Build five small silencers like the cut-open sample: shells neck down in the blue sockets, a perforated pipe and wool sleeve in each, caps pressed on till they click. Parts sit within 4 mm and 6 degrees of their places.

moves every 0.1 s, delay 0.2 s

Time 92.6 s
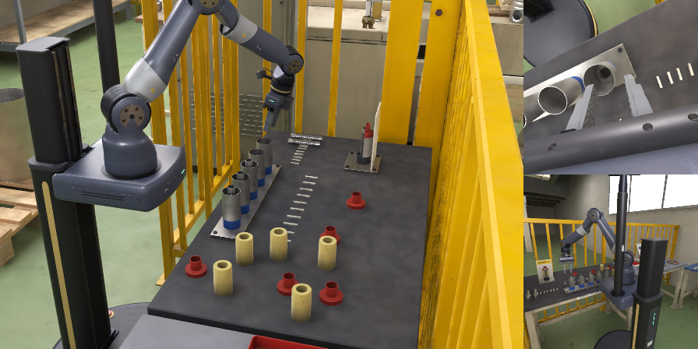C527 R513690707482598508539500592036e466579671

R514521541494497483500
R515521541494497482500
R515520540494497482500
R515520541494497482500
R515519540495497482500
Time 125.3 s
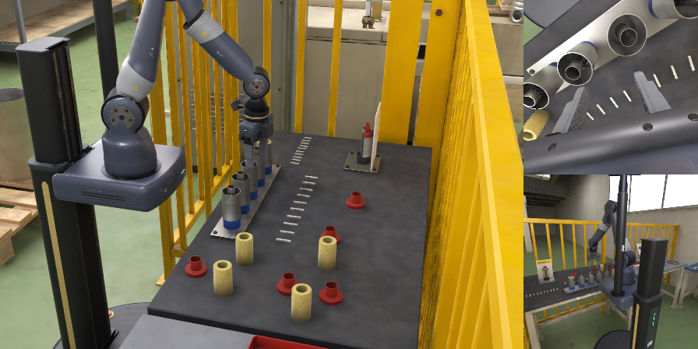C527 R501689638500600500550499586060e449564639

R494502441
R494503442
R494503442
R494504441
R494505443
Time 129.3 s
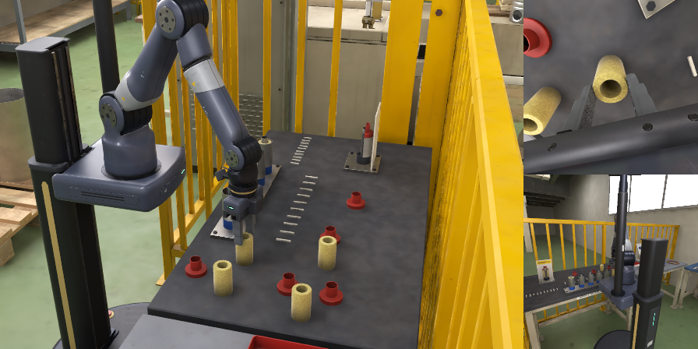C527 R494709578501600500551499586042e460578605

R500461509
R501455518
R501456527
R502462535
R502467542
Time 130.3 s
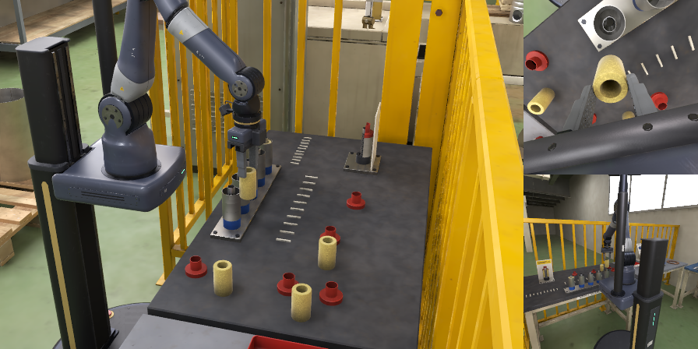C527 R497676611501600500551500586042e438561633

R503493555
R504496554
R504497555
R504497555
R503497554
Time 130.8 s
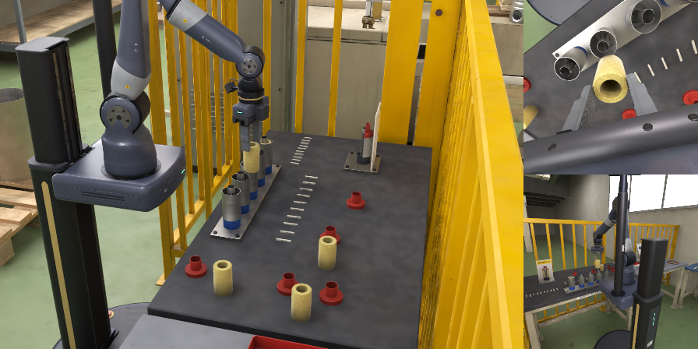C527 R499672640501600500551500586042e434559642

R503498555
R504500554
R504502552
R503503545
R502505532
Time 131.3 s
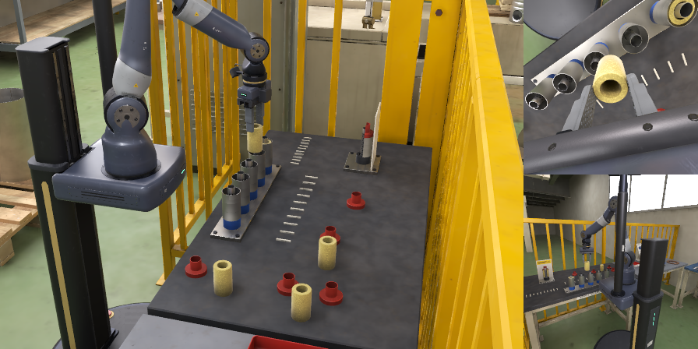C527 R501671669501600500551500586042e438561649

R502507518
R501505507
hold
hold
hold
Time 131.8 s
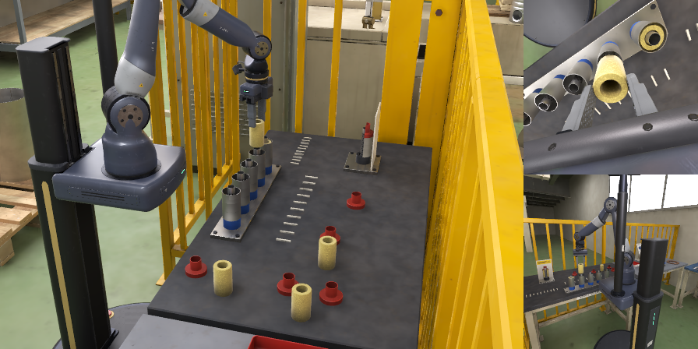C527 R502674678501600501551499586042e441562653

hold
hold
R500499498
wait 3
R500504499
R500509499499499500500
R499513499
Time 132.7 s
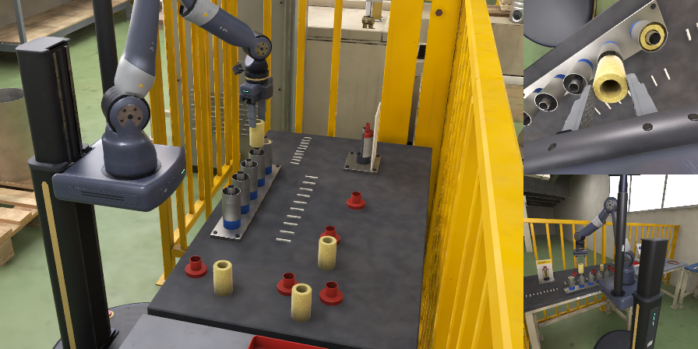C527 R502674678501600501551499586042e442562653

R499516500
R499520499
R500524499
R500530499
R500532499
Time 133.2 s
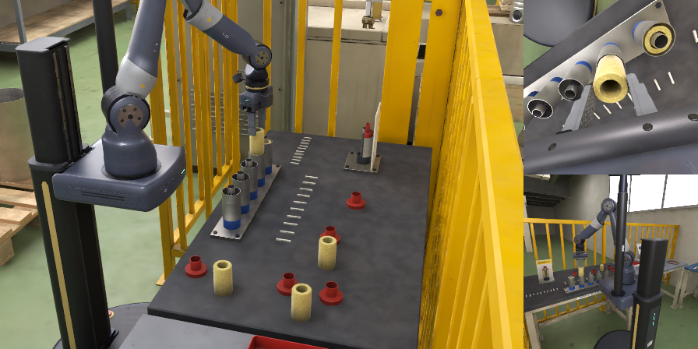C527 R502683678501600500550500586042e448565656

R499526499
R499516499
R499507499
hold
hold
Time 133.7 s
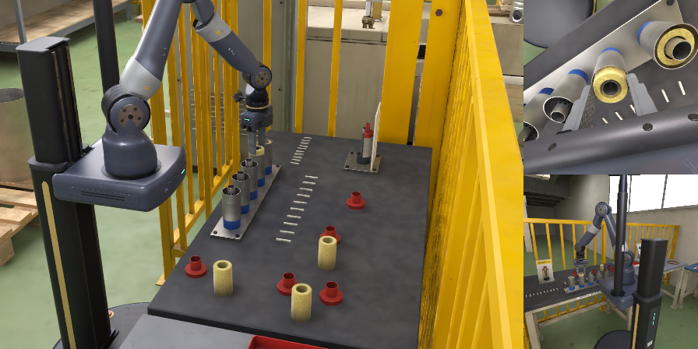C527 R503696678501600500550500586042e456569659

R499499500500500500510
R499499500500500500509
hold
hold
R500499499
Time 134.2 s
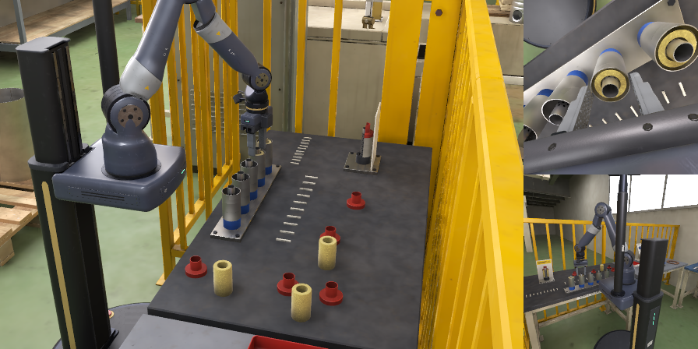C527 R502696678501600500550500586051e456569659

R500493498
R501487496
R504480487
R509478475500500500509
R515483462
R520490453
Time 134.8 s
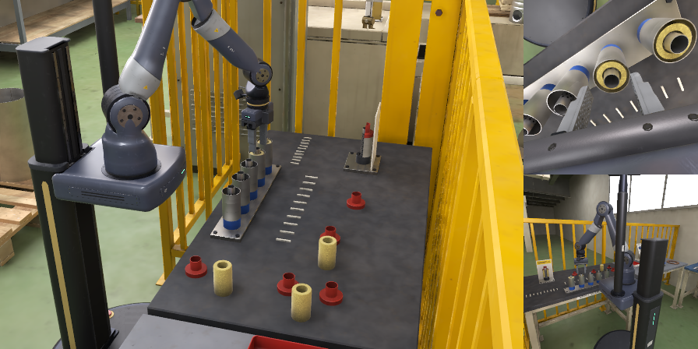C527 R504690674501600500550500586051e452566655

R521498450
R521502449
R521505449
R521507449
R521509449
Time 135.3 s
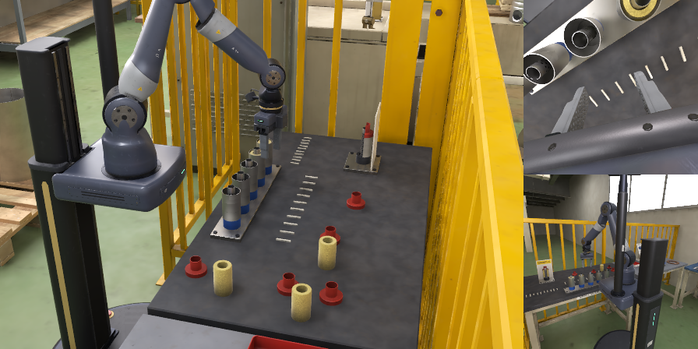C527 R514687649501600500550500586060e457568644

R521509450
R521510450
R521511450
R520511451
R520510451
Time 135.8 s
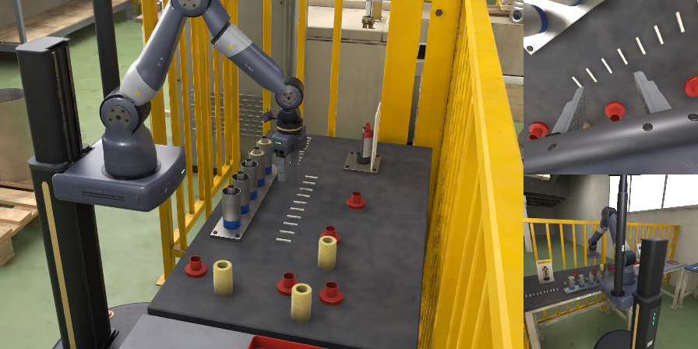C527 R526692622500600500550500586060e467575631

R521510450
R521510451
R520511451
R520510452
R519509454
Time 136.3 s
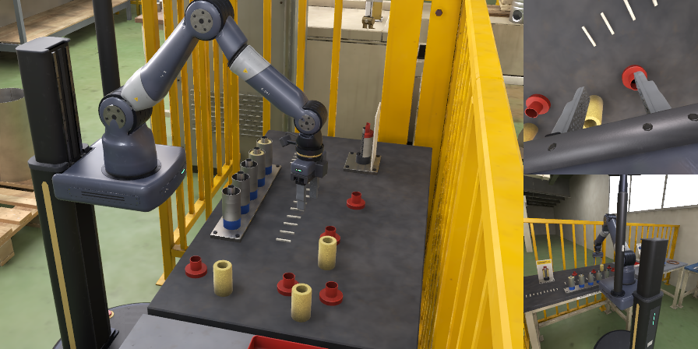C527 R537698595500600500550500586060e477587617

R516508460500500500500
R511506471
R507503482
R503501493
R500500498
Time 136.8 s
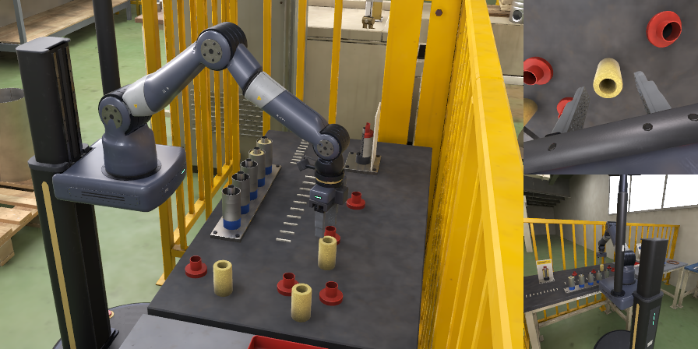C527 R545702574500600500550500586060e482598607

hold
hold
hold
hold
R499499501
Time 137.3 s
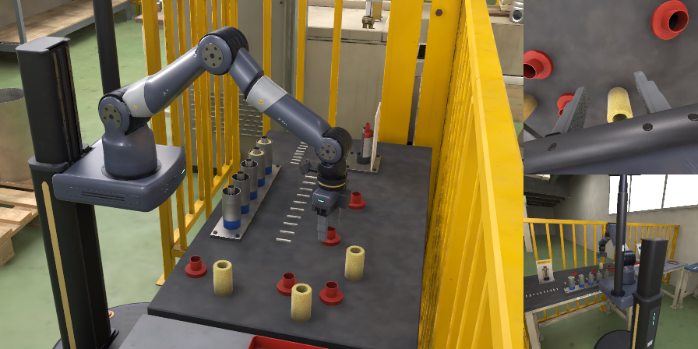C527 R546702573500600500550500586060e482599607

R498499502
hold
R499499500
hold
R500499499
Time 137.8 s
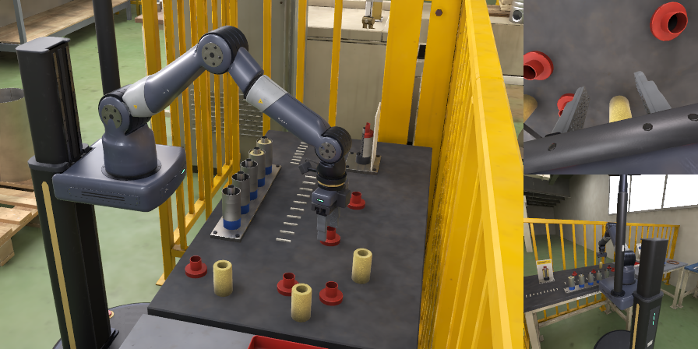C527 R546702574500600500550500586060e482598607

R503499497
R509499493
R519499486
R528499480
R534500477
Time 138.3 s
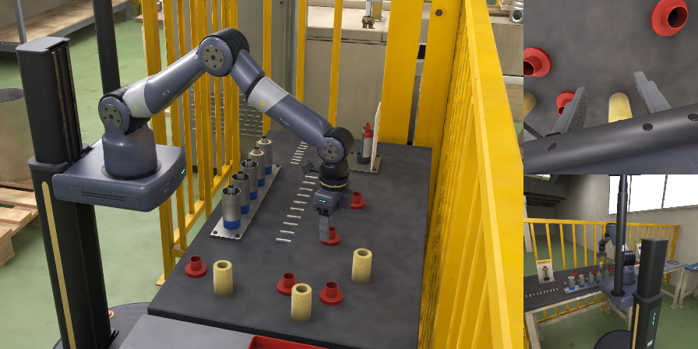C527 R549702571500600500550500586060e485603605

R533501477
R524506482
R514511489
R506513495
R502512499
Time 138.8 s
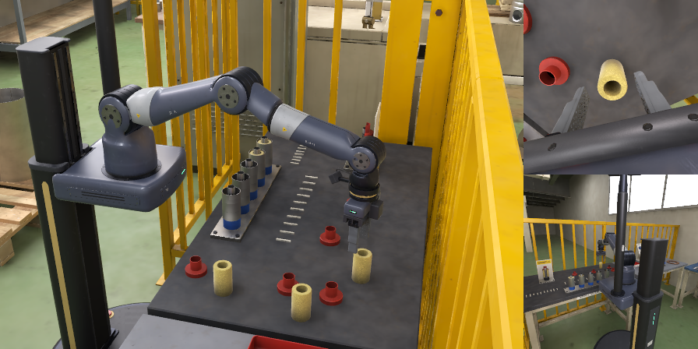C527 R564704560500600500550500586060e492627600

R500508500
R500505500500501499460
R500501500500501499460
R499500500500500500460
R498499501500499500460
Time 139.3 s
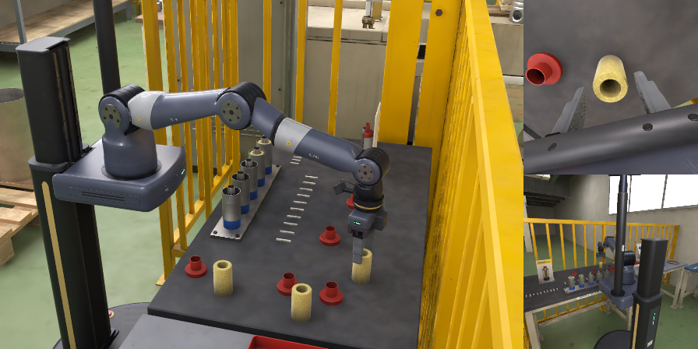C527 R565709559501600500551500586053e493630599

R498499501500500500490
R499499500500500500490
R499499500500500500490
hold
hold
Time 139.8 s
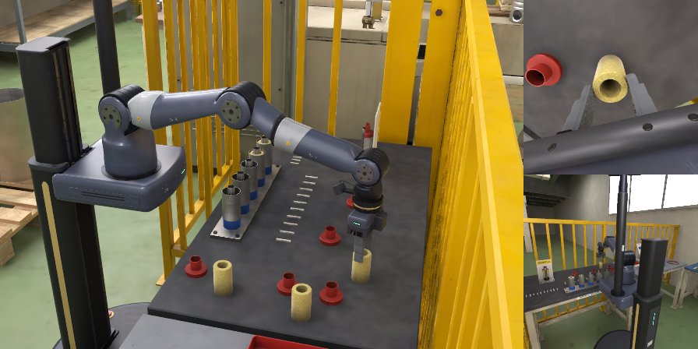C527 R565709559500600500551500586042e493630599

hold
R499493500
R498486502
R493475509
R487469518
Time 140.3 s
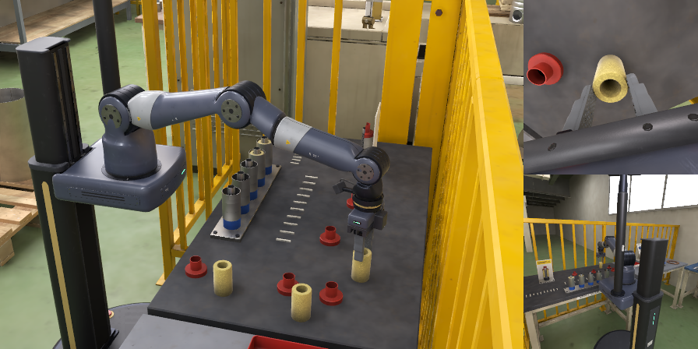C527 R565706560501600500551500586042e493627599

R479468528
R473472536
R471476540
R470480541
R469482542
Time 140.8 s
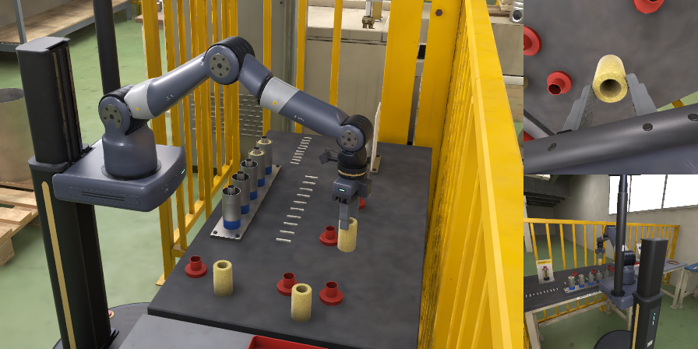C527 R554692575501600500551500586042e484599609

R468484542
R468485543
R468486543
R469487543
R468488543
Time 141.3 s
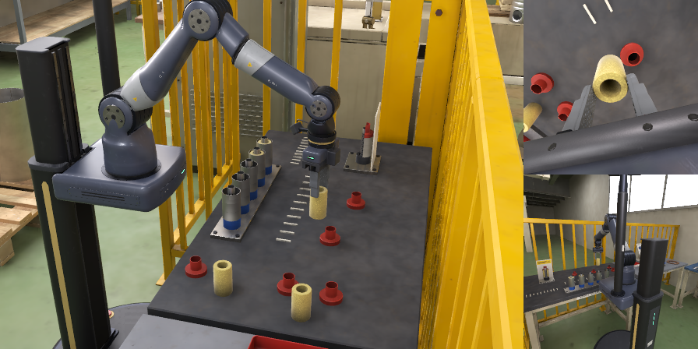C527 R538684598501600500551500586042e471579622

R468489542
R468489542
R468489543
R468489543
R468489543
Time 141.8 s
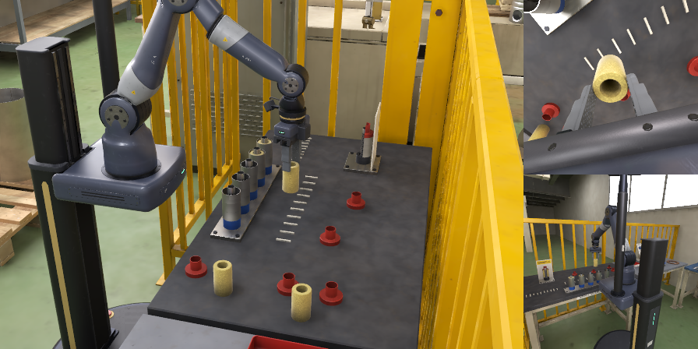C527 R521678622501600500551500586042e456567634

R469490542
R469491543
R469493543
R470494540
R474497535
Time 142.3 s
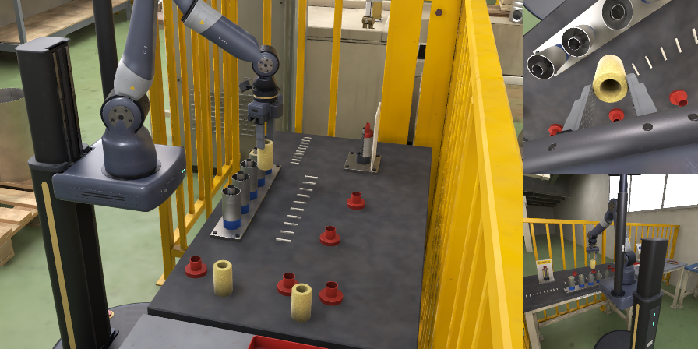C527 R505673646501600499551500586042e439561643

R482500525
R490503515
R496503506
hold
hold
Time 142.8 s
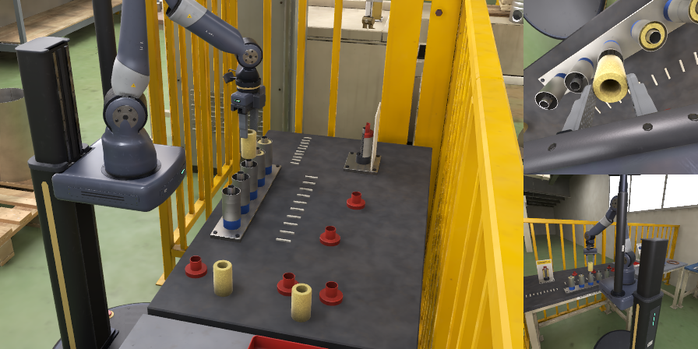C527 R496674658501600500551500586042e434559646

hold
hold
hold
R500500499
R500500498
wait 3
R500504500
